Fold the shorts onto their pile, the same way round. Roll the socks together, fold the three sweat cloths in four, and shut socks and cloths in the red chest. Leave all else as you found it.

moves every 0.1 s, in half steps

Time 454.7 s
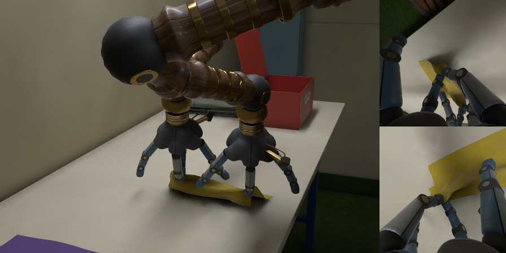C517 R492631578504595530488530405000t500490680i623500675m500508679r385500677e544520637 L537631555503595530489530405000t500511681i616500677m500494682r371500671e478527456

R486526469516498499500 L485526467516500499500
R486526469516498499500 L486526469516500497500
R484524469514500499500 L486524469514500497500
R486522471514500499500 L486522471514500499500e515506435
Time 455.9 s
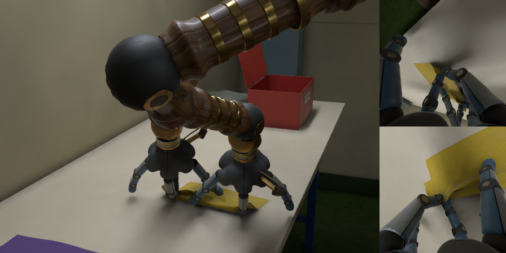C517 R488638570505590544489544411000t500490680i623500675m500508679r385500677e534526617 L532638547505590543490544411000t500511681i616500677m500494682r371500671e483532433

hold
R500494498i506500497 L500496498
R498490494t500518487m500476482r494500497 L498492494t500480487i505500498m500529481r497500498
R497488492t500502495i512500492m500495493r481500490 L497488490t500499495i518500490m500507492r492500494
R495488490t500489498i516500488m500513499r476500486 L497486488t500511499i522500487m500486497r489500492
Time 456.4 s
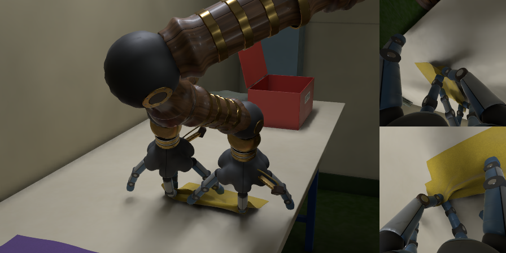C517 R487637569505590543489544411000t500489679i628500671m500508678r379500674e533525617 L531637545505590543490544411000t500511680i621500674m500493682r369500669e483530432

R493484483t500485500i513500490m500517501r476500484 L493484483t500515501i521500486m500481499r491500493
R493482481t500484502m500520503 L491484481t500515500i515500489m500473501r491500493
R497486488t500493501i505500496m500510502r492500493 L495488488t500507499i510500492m500487500r492500493
R500494496t500499500i504500497e493492491 Lt500501499m500497499
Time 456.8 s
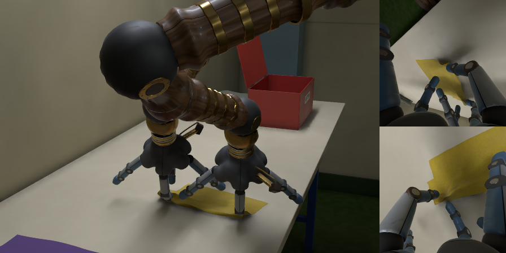C517 R485634565505590544489544411032t500474679i638500665m500526679r356500659e532524614 L530634542505590544490544411034t500526679i644500659m500472680r357500660e483526428

Ri505500496m500499500e496496496
Ri505500496r499500499
Ri505500495
hold
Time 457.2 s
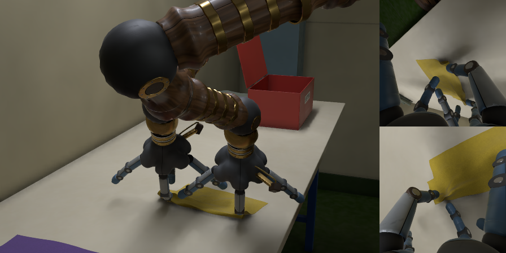C517 R485634565505590544489544411030t500475679i643500661m500525679r355500658e531524614 L530634542505590543490544411031t500525679i646500658m500475679r356500659e483526428

R504500502i504500496 L504500502
hold
R504498502i505500496
Ri505500496
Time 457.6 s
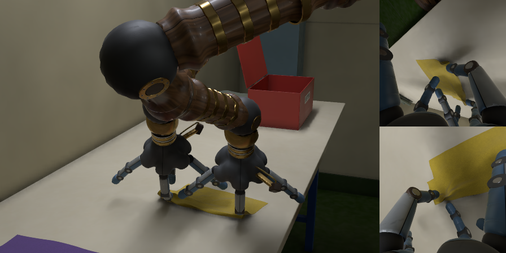C517 R486634566505590544489544411030t500475679i642500661m500525679r355500658e531524614 L530634542505590543490544411031t500525679i646500658m500475679r356500659e483526428

hold
Ri501500499
R498488498i501500499 L502488496
R493470489 L499470488
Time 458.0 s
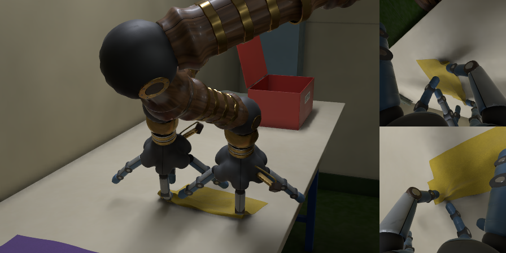C517 R485633566505590544489544411030t500475679i644500659m500525679r355500658e531523614 L530633542505590543490544411031t500525679i646500658m500475679r356500659e483526428

R487456483 L497456482
R485454483 L498454478
R494454500496502500500e497474512 L494456475496498500500e489446489
R510456527488508503500e518474556 L490458469488492499500e484440505
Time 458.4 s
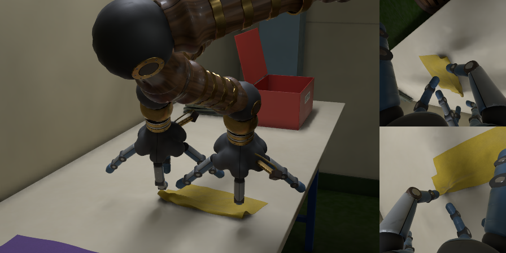C517 R482623562505590542489543410030t500475679i644500659m500525679r355500657e530518614 L528623536505590543491543410031t500525679i646500658m500475679r356500659e481516423

R520456550482510505500e537478587 L489460467482490501500
R526458556480510504500e547482592 L489462467480490500500
R526456552480512504500 L487462465478488500500
R524456550482512505500 L487462461478488500500
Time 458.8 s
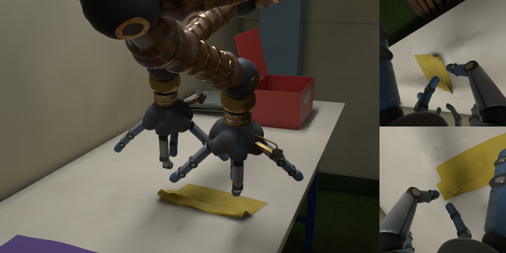C517 R487614573504596529480529406030t500475679i644500659m500525679r355500657e540514635 L525615528502595530499530405031t500525679i646500658m500475679r356500659e478503425

R522458550482510503500 L487462463480488498500
R522458550480510502500 L487462463480488498500
R524458550480510504500e569490572 L485462463478488500500
R524458550482510505500e569490566 L487462463478490500500
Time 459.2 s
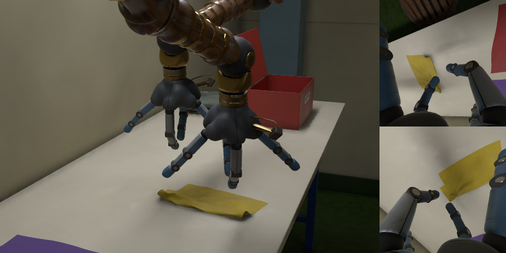C517 R491605583502599514472514405030t500475679i644500659m500525679r355500657e554511652 L521606519500599515508515401031t500525679i646500658m500475679r356500659e476491427

R524458552482510503500e570490560 L487462465478490500500
R522458550482512503500e572492556 L485462463478488500500
R517468537486508503500 L490470471484490499500
R509484517492504501500 L497486488492496499500
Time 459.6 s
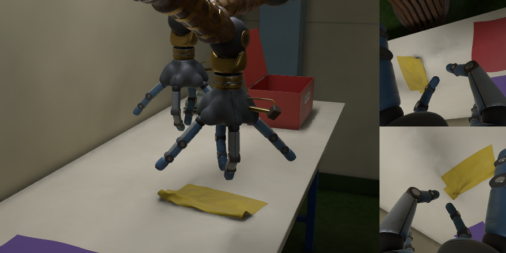C517 R496597593500600501465501406030t500475679i644500659m500525679r355500657e570509664 L518599511500600501516501401031t500525679i646500658m500475679r356500659e476479429

R504496502
hold
L500500498
hold
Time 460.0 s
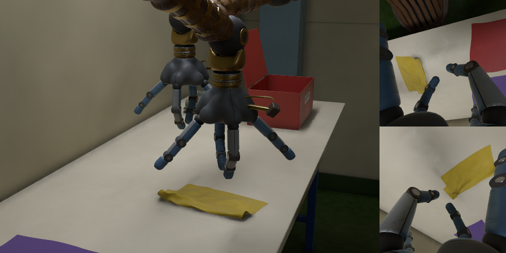C517 R496596593500600500464500407030t500475679i644500659m500525679r355500657e571509665 L518599511500600500516500401031t500525679i646500658m500475679r356500659e476479430

hold
L502498498
hold
L502500498
hold
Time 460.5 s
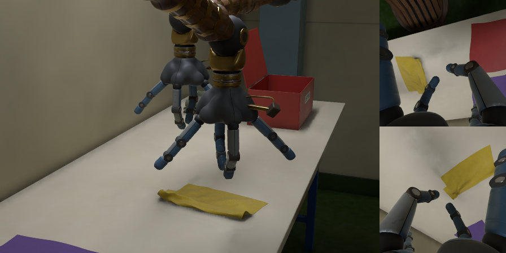C517 R496596593500600500464500407030t500475679i644500659m500525679r355500657e571509665 L518599510500600500516500401031t500525679i646500658m500475679r356500659e476479429

hold
R502514494500496500500t500497500m500503500 L514514521500512500500t500502500m500498500
R505530488500492500500t500493500m500507500 L529528542500526500500t500506500m500494500e482526573
R505538488500492500500 L532532553500532500500
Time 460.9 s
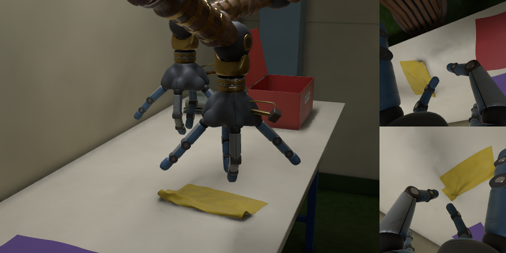C517 R496601592500600500468500405038t500471679i644500659m500528679r355500657e570511664 L522603516500600500503500400037t500529679i646500658m500472679r356500659e474482437

R505538490500492500500 L530532553500532500500m500496500
R505536488500492502500 L532532551500530500500
R507534487500492502500 L532532549502530500500
R507536487500492500500e491514489 L532532549502532500500e498524578
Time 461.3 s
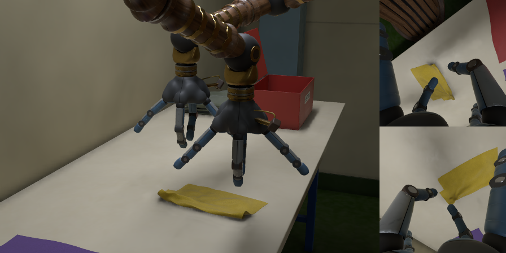C517 R497609590500600500474500403044t500468679i644500659m500532679r355500657e569516662 L528610528500600500479500402042t500531679i646500658m500469679r356500659e472489454

R505536486500492500500 L530532549500532502500
R505536486500492502500 L532532549500530500500
R505536488500494502500 L532532549502530500500
R505534486500494500500 L530530551502530500500
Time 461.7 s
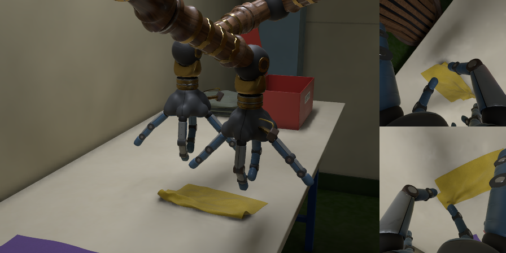C517 R498618587500600500479500402044t500468679i644500659m500532679r355500657e568520660 L535618539500600500456500410042t500531679i646500658m500469679r356500659e472495472

R505536486500492500500 L530532549500528500500e512518573
R503538492 L525536542502518500500
R502540498 L519540536502506500500
R502542496 L516544531
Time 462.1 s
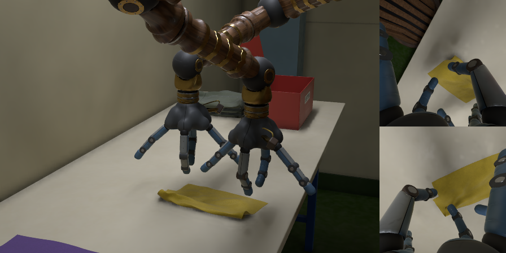C517 R498627586500600499482499402044t500468679i644500659m500532679r355500657e567525658 L539627549500600500447500416042t500531679i646500658m500469679r356500659e475501486

R502542496e495520488 L514544531
R502544498 L514542531
R502542498 L514540531
R502530498 L509530519
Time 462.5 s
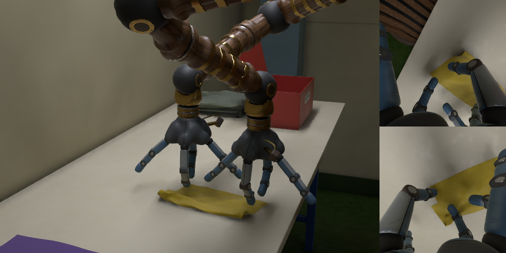C517 R498637586500600499482499402044t500468679i644500659m500532679r355500657e567530655 L542636556500600500447500415042t500531679i646500658m500469679r356500659e479511493

R502518498 L502520504e505510508
R500514498 L502514498
R500514498 L502514498
R502514498 L500514496
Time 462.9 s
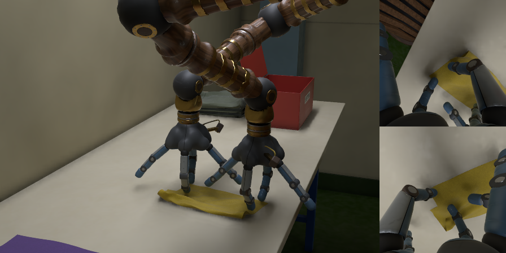C517 R498640586500600499482499402044t500468679i644500659m500532679r355500657e567532654 L542640556500600500447500415042t500531679i646500658m500469679r356500659e480513495

R502514498 L500514496
R500508498
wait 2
L500500498
Rt500499501m500501501
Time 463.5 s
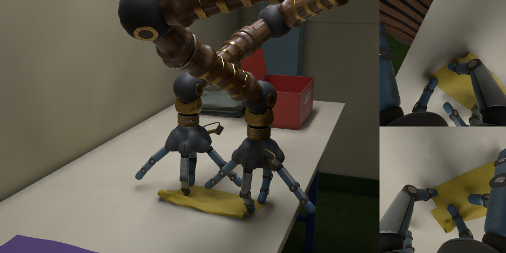C517 R498641586500600500482500402043t500469679i644500659m500531679r355500657e567533654 L542641556500600500447500415041t500531679i646500658m500469679r356500659e480514495

L500500498
hold
L498502498
hold
Rm500502501 L500500498
Lm499499500
Rt500504500m500496500 L500500496t500495500m500505500
R500504494 L498500494
